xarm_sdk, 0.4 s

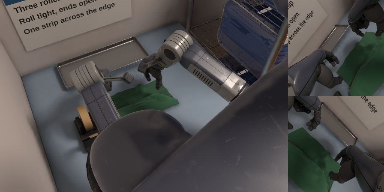R 533 -33 896, -11 -1 -99, 98 16 -11, 23, tips 15 20 124, 15 72 125, 6 43 75, -10 41 66, -21 39 60. L 550 133 906, 0 0 -100, -91 42 0, 39, tips 14 -20 124, 24 -73 126, 6 -73 126, -10 -41 65, -22 -40 58. Base. Camera -54 265 1643, 57 -25 -78, -44 -90 -3
right.set_servo_cartesian([532.7, -32.8, 896.2, -173.9, -0.4, 99.2])
right.set_gripper_position(200)
right.move_thumb(15.3, 19.9, 124.3)
right.move_index(15.3, 71.7, 125.4)
right.move_middle(6.1, 43.5, 74.6)
right.move_ring(-9.5, 40.6, 66.0)
right.move_little(-21.3, 38.7, 59.8)
left.set_servo_cartesian([550.0, 133.4, 906.3, -179.8, 0.1, -114.7])
left.set_gripper_position(341)
left.move_thumb(14.3, -19.6, 123.7)
left.move_index(24.5, -73.1, 125.6)
left.move_middle(5.9, -73.1, 125.6)
left.move_ring(-9.7, -41.2, 64.7)
left.move_little(-21.8, -40.1, 58.2)
base.move(0.0, 0.0, 0.0)

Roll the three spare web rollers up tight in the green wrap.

right.set_servo_cartesian([542.3, -24.6, 897.8, -170.1, -0.6, 97.9])
right.set_gripper_position(72)
right.move_thumb(15.3, 31.7, 122.3)
right.move_index(16.3, 57.2, 122.4)
right.move_middle(6.1, 43.5, 71.5)
right.move_ring(-9.5, 40.6, 64.0)
right.move_little(-21.3, 39.7, 57.8)
left.set_servo_cartesian([564.8, 138.7, 912.2, -180.4, 0.1, -121.5])
left.set_gripper_position(324)
left.move_thumb(15.3, -21.2, 124.4)
left.move_index(24.2, -72.7, 125.5)
left.move_middle(5.9, -72.0, 125.6)
left.move_ring(-9.7, -40.2, 65.2)
left.move_little(-20.9, -39.0, 59.6)
base.move(-0.2, -0.1, 0.0)
